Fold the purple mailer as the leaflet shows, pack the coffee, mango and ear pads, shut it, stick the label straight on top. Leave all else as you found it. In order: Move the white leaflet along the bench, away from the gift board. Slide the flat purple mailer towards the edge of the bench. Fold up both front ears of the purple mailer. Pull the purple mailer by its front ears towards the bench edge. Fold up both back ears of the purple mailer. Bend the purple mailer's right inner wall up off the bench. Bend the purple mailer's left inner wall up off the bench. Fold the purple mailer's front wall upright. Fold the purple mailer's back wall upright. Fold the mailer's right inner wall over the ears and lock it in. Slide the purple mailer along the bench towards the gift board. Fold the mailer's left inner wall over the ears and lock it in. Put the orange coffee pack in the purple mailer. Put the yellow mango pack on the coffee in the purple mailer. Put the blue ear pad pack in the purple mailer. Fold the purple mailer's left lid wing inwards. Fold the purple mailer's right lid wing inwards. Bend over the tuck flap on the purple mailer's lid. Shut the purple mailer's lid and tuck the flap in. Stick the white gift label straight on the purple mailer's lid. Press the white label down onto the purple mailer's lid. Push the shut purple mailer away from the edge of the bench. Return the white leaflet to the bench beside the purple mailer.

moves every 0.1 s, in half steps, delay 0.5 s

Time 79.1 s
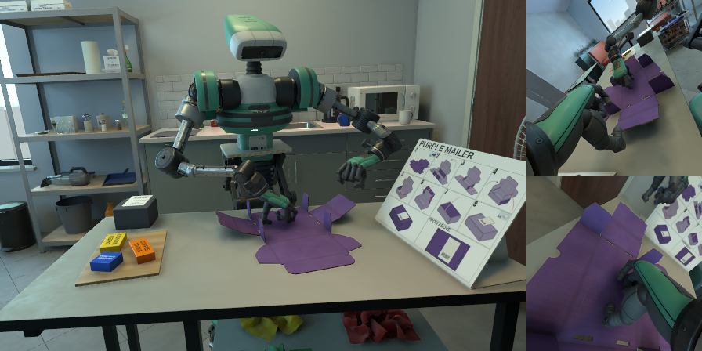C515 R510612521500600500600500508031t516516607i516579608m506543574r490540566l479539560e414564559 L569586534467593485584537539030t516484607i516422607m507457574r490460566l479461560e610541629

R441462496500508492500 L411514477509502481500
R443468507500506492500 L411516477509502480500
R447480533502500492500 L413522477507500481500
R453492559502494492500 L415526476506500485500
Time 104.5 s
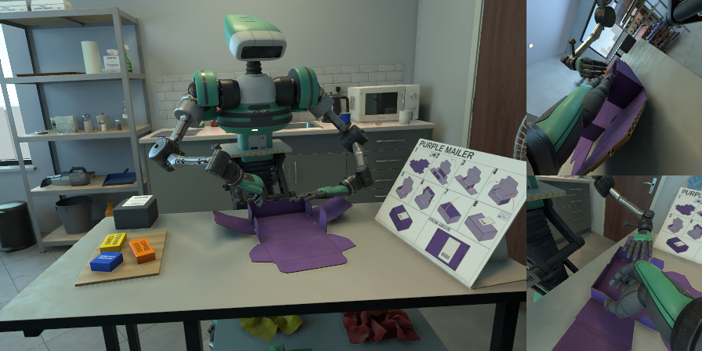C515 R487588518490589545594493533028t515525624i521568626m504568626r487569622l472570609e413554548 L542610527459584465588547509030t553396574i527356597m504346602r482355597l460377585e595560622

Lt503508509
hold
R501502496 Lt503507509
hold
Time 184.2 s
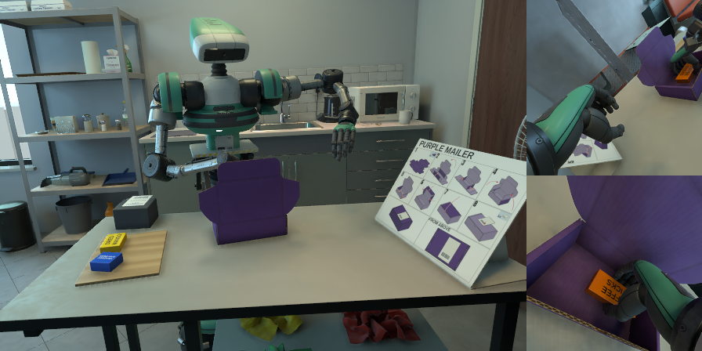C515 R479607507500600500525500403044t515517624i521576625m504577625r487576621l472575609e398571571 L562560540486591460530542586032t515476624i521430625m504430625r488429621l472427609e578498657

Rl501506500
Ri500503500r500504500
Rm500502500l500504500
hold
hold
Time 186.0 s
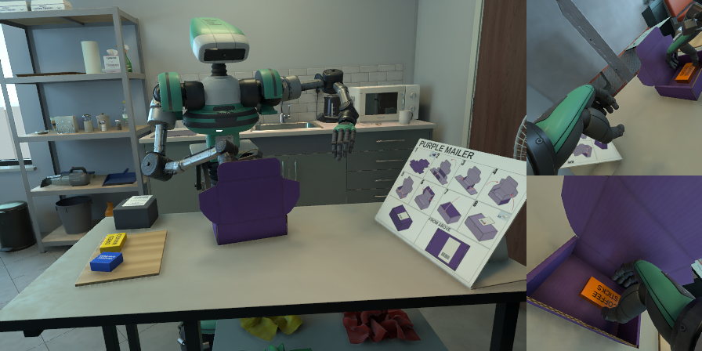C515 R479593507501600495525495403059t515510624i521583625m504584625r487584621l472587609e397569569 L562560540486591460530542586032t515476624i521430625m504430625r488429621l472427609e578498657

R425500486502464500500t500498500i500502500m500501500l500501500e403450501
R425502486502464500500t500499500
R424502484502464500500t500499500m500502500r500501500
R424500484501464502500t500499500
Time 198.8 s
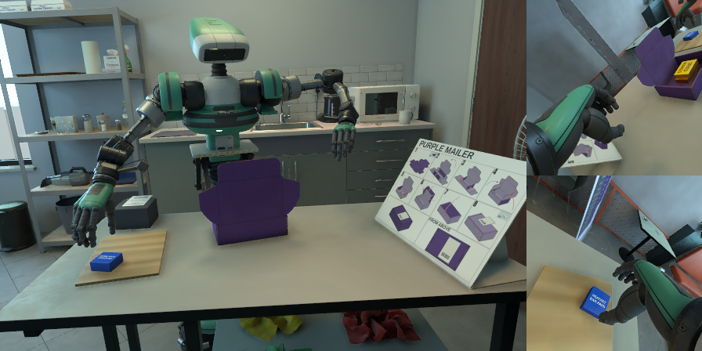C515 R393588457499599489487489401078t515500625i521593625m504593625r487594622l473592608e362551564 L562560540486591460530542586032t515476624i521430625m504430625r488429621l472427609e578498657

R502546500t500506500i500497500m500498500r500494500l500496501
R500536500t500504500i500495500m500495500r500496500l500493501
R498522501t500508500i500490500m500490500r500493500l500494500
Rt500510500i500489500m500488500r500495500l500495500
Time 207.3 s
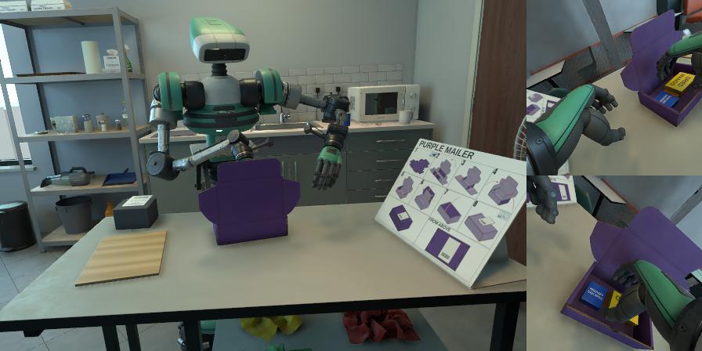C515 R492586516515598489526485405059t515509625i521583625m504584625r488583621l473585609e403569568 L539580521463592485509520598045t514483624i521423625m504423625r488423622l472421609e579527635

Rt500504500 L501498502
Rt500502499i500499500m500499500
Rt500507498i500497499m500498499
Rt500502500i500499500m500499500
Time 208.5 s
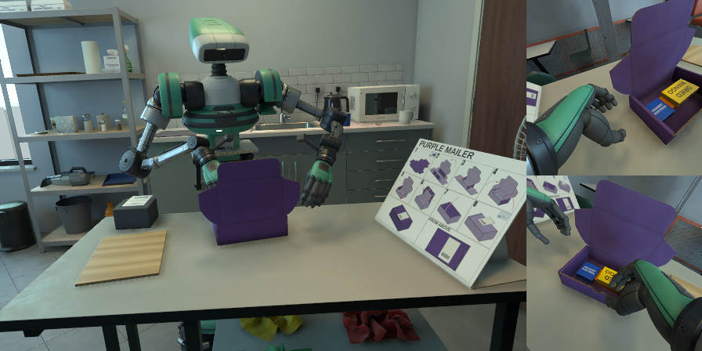C515 R472586523537593505528493404015t516533623i521563625m504564625r488566621l473568609e372568580 L530588514454589493503509600050t514486624i521421625m504421625r488421621l472418609e573539623

Rt500506500i500494500m500495500r500495500l500495500
Rt500505500m500495500r500495500l500495500
R500498502t500505500i500494500m500495500r500495500l500495500
Rt500506500i500498500m500499500r500495500l500495500 L500500500
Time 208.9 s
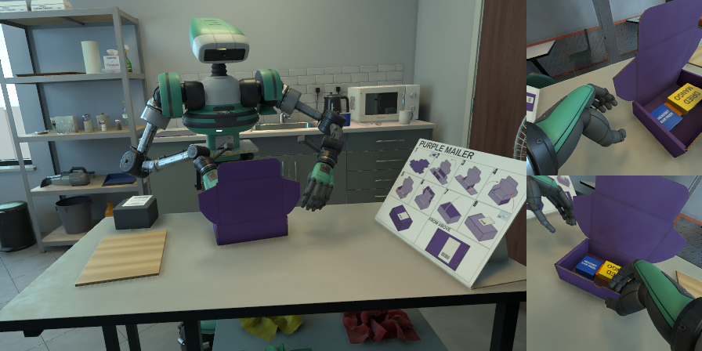C515 R472595523538592505528494404016t515531625i521563626m504562626r488563622l473565609e371569583 L530589506454589493503509600050t514486624i521421625m504421625r488421621l472418609e571541617

Rt500503499i500498499m500499499r500494500l500494500
Rt501514494i499491496m500496498r500494500l500495500
Rt503527487i499484493m500492496r500496498
R500504500t505535480i498480490m501490495r501494497
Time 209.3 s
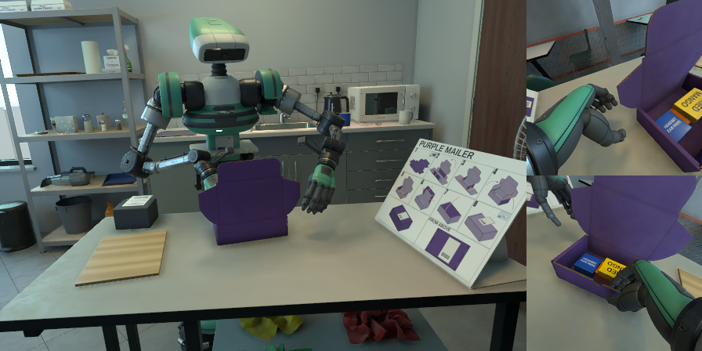C515 R472597522538592505528493404004t515537625i521557626m504556626r488557622l473559609e372569584 L530589502454589493503509600050t514486624i521421625m504421625r488421621l472418609e568541612

R500512500i498481491m501492496r501493497l500498499
R500514502m501492496r501495498l500498499
R500514502t504534481 L500500500
Rr501494497l501498499
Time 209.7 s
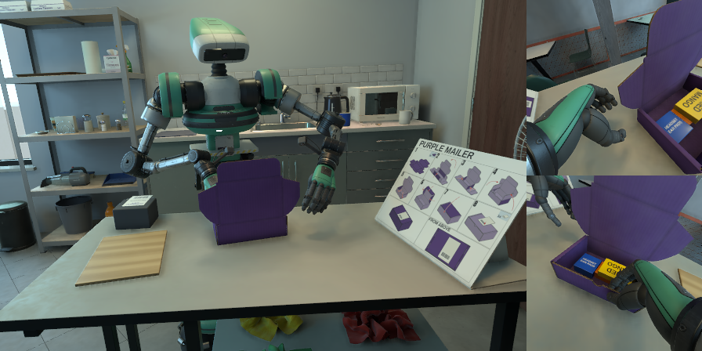C515 R472597522538592505528493404000t515540624i521554625m504554625r487552623l473552610e372569584 L530589502454589493502509600050t514486624i521421625m504421625r488421621l472418609e568542612

hold
hold
hold
hold
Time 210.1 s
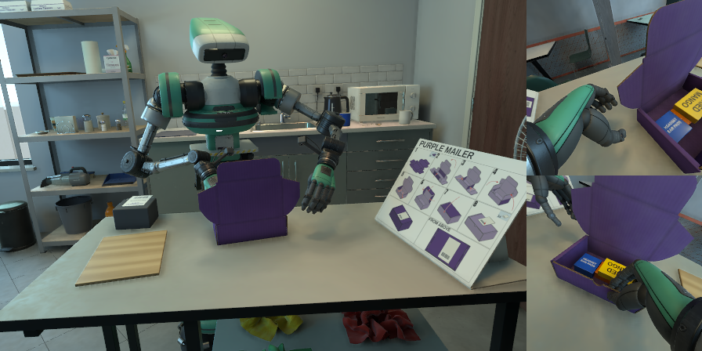C515 R472598522538592504528492404000t516542624i521553625m505553624r487552622l472551609e372569584 L530589502454589493502509600050t514486624i521421625m504421625r488421621l472418609e568542612

L503500497
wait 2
L499500498
hold
L496502499
Rt503533481 L477506501
L460510505
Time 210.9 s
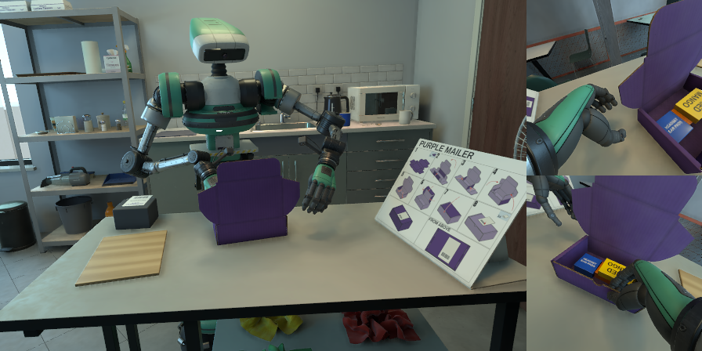C515 R472598522539592504528492404000t516541624i521553625m505553624r487551621l473551609e372569584 L530589502454589493502509600050t514486624i521421625m504421625r488421621l472418609e568542612

L466508523
L480504542
L484504548496500501500
L478504542493498502500
L472504532495498503500
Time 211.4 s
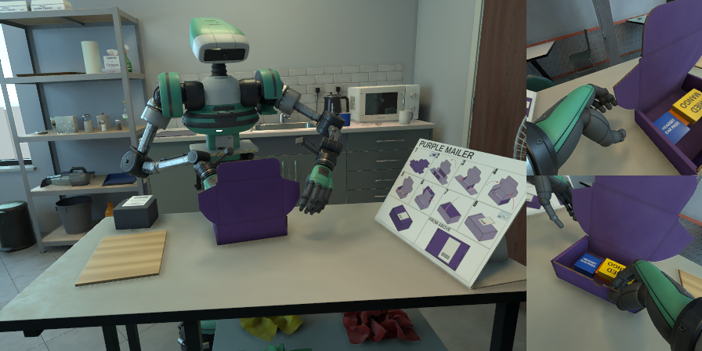C515 R472598522539592504528492404000t516541624i521553625m505553624r487551621l473551609e372569584 L527590502454589493503509600050t514486624i521421625m504421625r488421621l472418609e568542611

L467500525496498501500i500505501
L465496516496496501500i500506501
L461490509498492501500
L455486499496488501500i502506500
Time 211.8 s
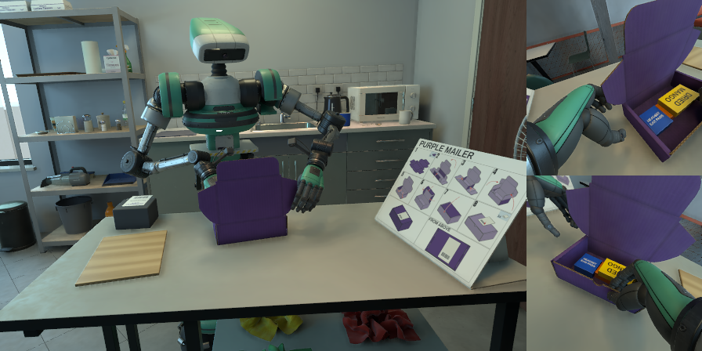C515 R472598522538592504528492404000t516541623i521553625m505553624r487551621l473551609e372569584 L522591510454588490502512599052t514486624i521417625m504421625r488421621l472418609e570542617

L451482490494482501500
Rt503533482r502493497l502499500 L450482478490476500500
L454486470488470499500
Rr501494497l500499500 L463492464488468499500i501499500e443560482
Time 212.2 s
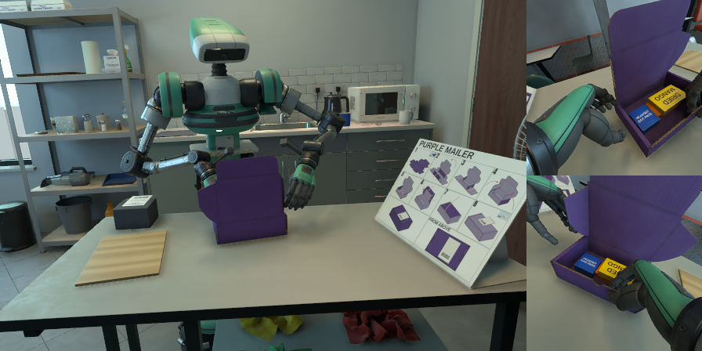C515 R472598522538592504528492404000t516541623i521553625m505553624r487551621l473551609e372569584 L516590515454588486498515599051t514486624i519418626m504421625r488421621l472418609e571543623

L472496461488468499500i501497500e439554479
L482500457488470497500
L487504458490474498500i501495500
L493504470494482499500i501494500
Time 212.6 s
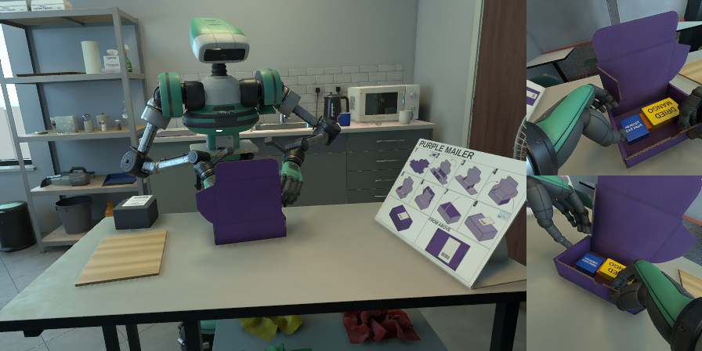C515 R472598522538592504528492404000t516542623i521554625m505553624r488551621l474550609e372569584 L506587512457587474483521596048t514486624i521425626m504421625r488420621l472418609e566550622

L499504485i500494500
L509502506502508500500
Rt502532483 L517500523508522500500
L525500535512530501500m500498500
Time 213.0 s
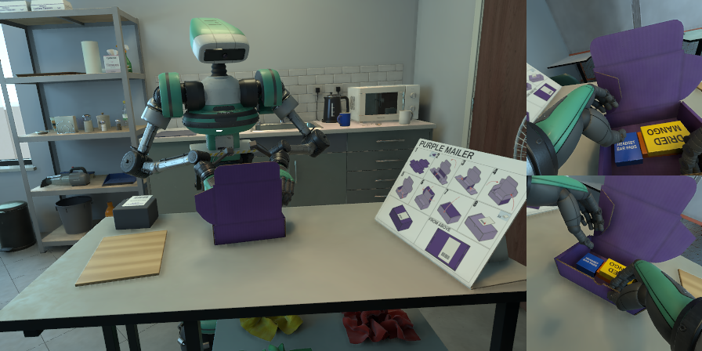C515 R472598522539592504528492404000t516542623i521554625m505553624r487550621l473550609e372569584 L501586503466584458462528588048t514486624i522425625m504421625r488420621l472418609e553562619

L525500541512534501500m500499500
L527500543514534501500i499498500
L531500544514532503500m500501500
L547504544514526503500i499500500
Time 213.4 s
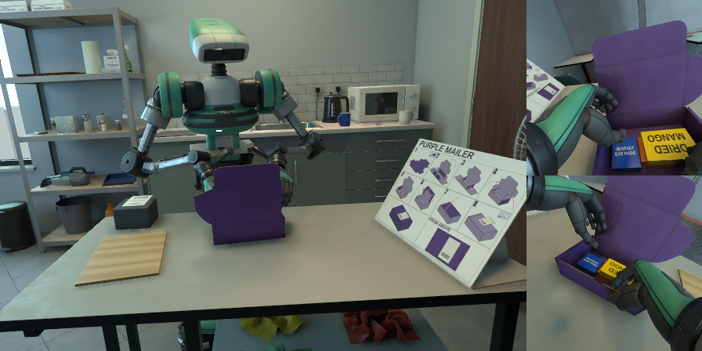C515 R472598522539592504528492404000t516542623i521554625m505553624r487550621l473550609e372569584 L502587502466584457462529588050t514486624i522420625m504421625r488420621l472418609e550564617

L558508543514518501500i500502500
L543506529510510500500
hold
hold
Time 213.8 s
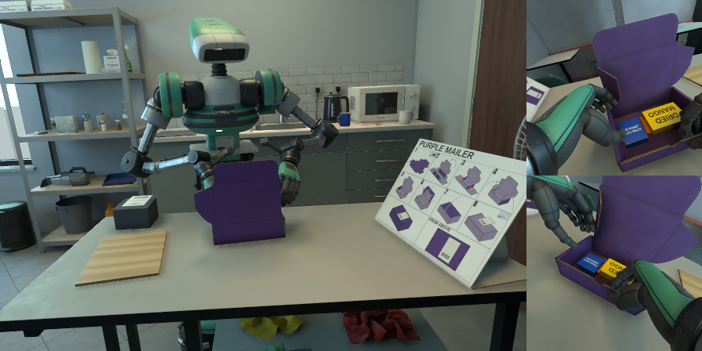C515 R472598522539592504528492404000t516542623i521554625m505553624r487550621l473550609e372569584 L506587512458587474483520596052t514486624i521419625m504420625r488420621l472418609e563553621

hold
hold
hold
L529502474502514499500
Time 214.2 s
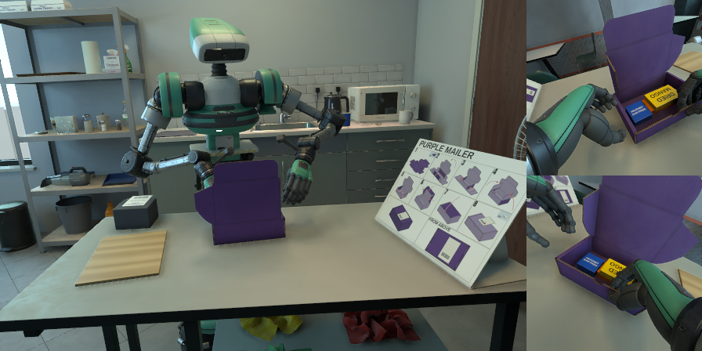C515 R472598522539592504528492404000t516542623i521554625m505553624r487550621l473550609e372569584 L515588520455588486494513599050t514486624i521420625m504421625r488420621l472418609e572541627

L551504450502524499500
L534502442500522500500
L500506457498512500500
L480508481498504500500
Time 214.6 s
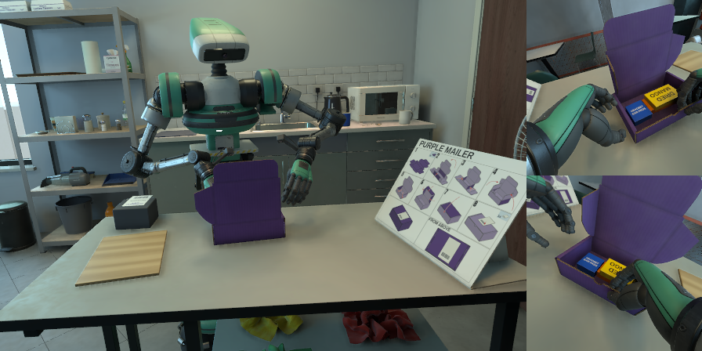C515 R472598522539592504528492404000t516542623i521554625m505553624r487550621l473550609e372569584 L515588520455588486494513599050t514486624i521420625m504421625r488420621l472418609e573541627

L473508500498500501500
L471502510496496501500
L466496512496492501500
L462490505496486501500
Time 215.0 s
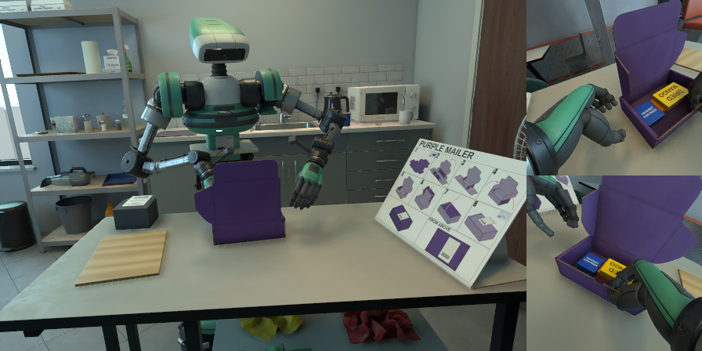C515 R472598522539592504528492404000t516542623i521554625m505553624r487550621l473550609e372569584 L521589511453588493508512599050t514486624i521420625m504421625r488420621l472418609e572540619

Rt501532483 L456484496494482501500
L452482484490476500500
L454486477490472500500e465544492
L460492468488468499500e454554487
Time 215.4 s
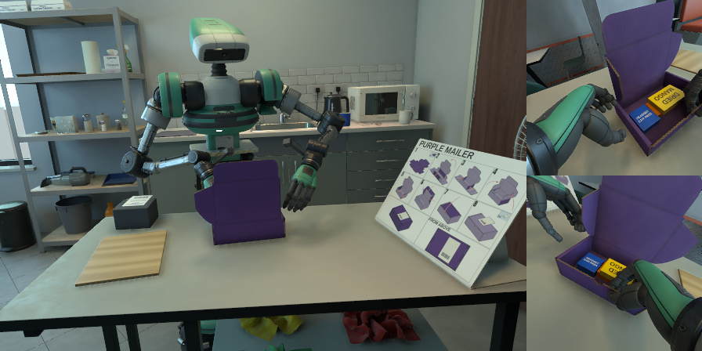C515 R472598522539592504528492404000t516542623i521554625m505553624r487550621l473550609e372569584 L516590511453588491507514599050t514486624i521420625m504421625r488420621l472418609e570542617

L469496460488466499500
L477502458488468499500m500499500
L484506457490472500500i501498500
Rt501531483i498479490 L489508467492482498500
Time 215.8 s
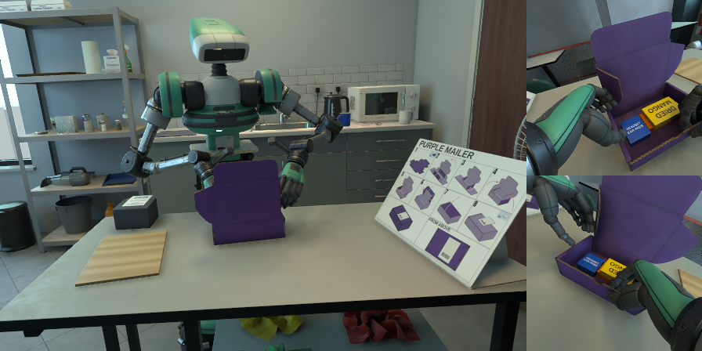C515 R472598522539592504528492404000t516542623i521554625m505553624r487550621l473550609e372569584 L506587509455587479492520598050t514486624i521422625m504421625r488420621l472418609e567547618

L496506481
L509504504502506499500i500498501m500496501
L517502523508520500500i500498501
L525500535512530501500
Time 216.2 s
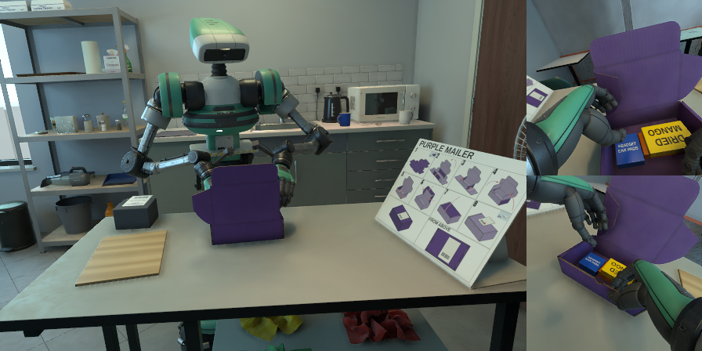C515 R472598522539592504527492404000t516542623i521555625m505553624r488550621l473550609e372569584 L501586500463585462469528591049t514486624i521422625m504422625r488420621l472418609e556558615

L529498542514534501500m500497500
L532498545515534499500m500499500
L536500546515534499500i500499499m500501499
L552504547516528502500m500502500
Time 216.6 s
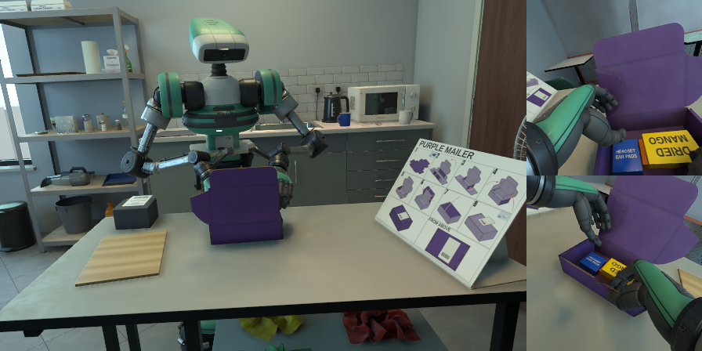C515 R472598522539592504527492404000t517542623i523555626m505552624r488549620l473550609e372569584 L501587499464584460468529590050t514486624i521421626m504422625r488420621l472418609e551562614

L564508544514518501500i500501499
L545506527510510500500i500501500
Rt499531484m499493497
L502502500
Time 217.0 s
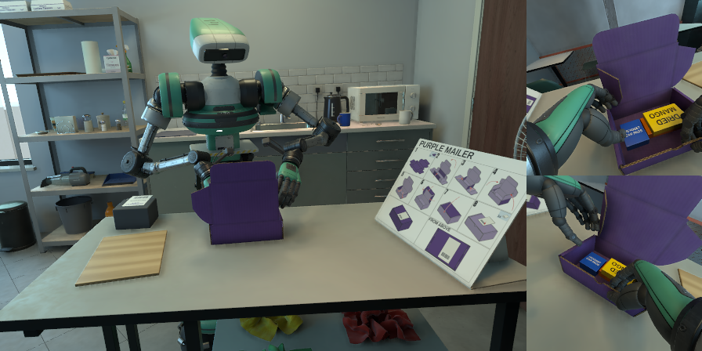C515 R472598522539592504527492404000t517542623i523555626m505552624r488549620l473550609e372569584 L506587508456587478490520597052t514486624i521420626m504419626r488420621l472418609e565550617

hold
Rt499531483m501494497
hold
hold
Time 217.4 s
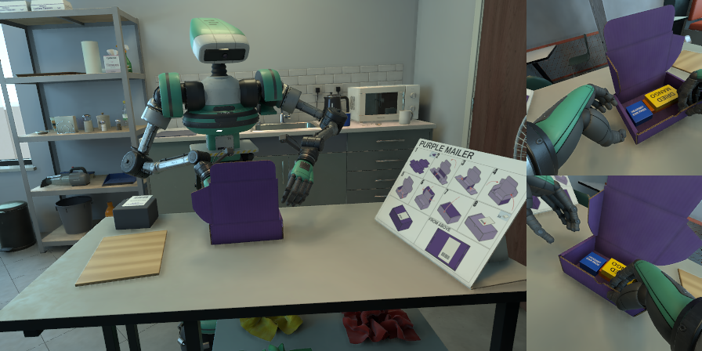C515 R472598522539592504527492404000t517542623i523555626m505552624r488549620l473550609e372569584 L516587516454588490502512599050t514486624i521420625m504420626r488420621l472418609e573539622

hold
L500500500
L500500502
hold
hold
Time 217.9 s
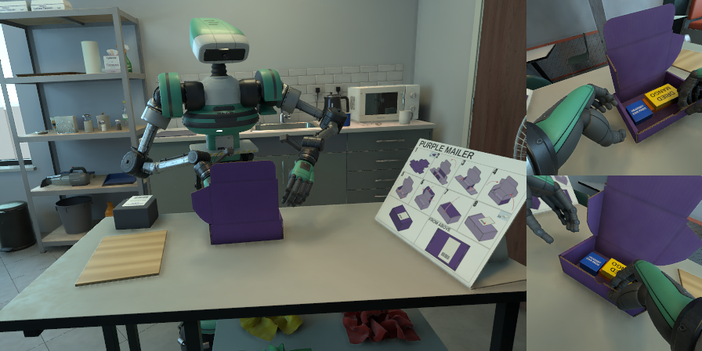C515 R472598522539592504527492404000t516542624i523555626m504552624r488549620l473550609e372569584 L516588516454588490502512599050t514486624i521421625m504421626r488420621l472418609e573539622

Ri496478489
hold
R500500500500500500500
hold
hold
hold
R500500500
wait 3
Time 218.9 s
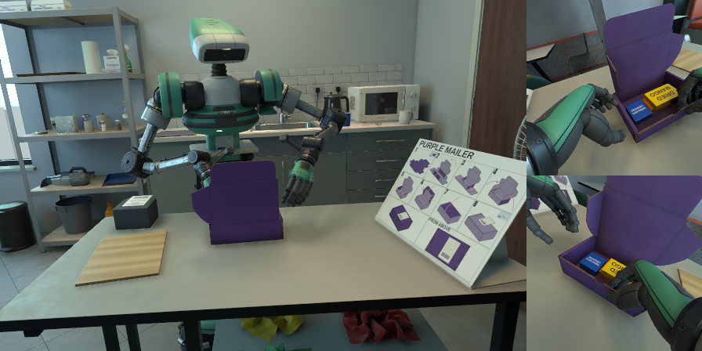C515 R472598522539592504527492404000t516542624i523554626m504552624r488549620l473550609e372570584 L515588516454588490502512599050t514486624i521421625m504421626r488420621l472418609e573539622

Rt498523489i497484493m500496498r501497498 L477486519507492489500t501497500i500503500m500504500r500503500l500505500
Rt499507497i499495498m500499499r500499500 L454472536510486482500t501492500i500508500m500508500r500508500l500509500
Rt500499500i501501500m500501500r500501500l500501500 L430482535508488485500t500488500i500512500m500511500r500511500
Rt500499500i501501500m500501500r500501500l500502500 L414506525t500492499i499503499m500502499r500505500
Rt500499500i500502500m500502500r500502500l500503500 L412528514t500501500i500501500m500502500l500503500
Rt500498500i500502500m500503500r500503500l500503500 L424540509t500499500i500504500m500505500r500505500l500505500
Rt499494500i500506500m500507500r500508500l499508500 L453550505i500503500m500505500r500505500l500505500
